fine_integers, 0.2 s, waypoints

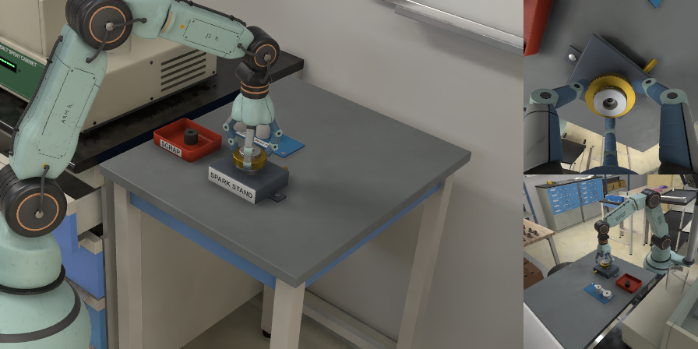R 422 -170 75, 0 0 -100, 7 -100 0, 67, tips 0 -42 146, 35 20 146, -37 21 146. Base. Camera -867 -1190 1058, 67 51 -53, 64 -77 6
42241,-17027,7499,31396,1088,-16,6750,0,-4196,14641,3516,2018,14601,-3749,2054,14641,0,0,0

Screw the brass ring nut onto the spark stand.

42245,-17006,7403,30755,-6418,-16,5261,0,-2478,14240,1537,850,13998,-1737,650,14038,-15,11,1
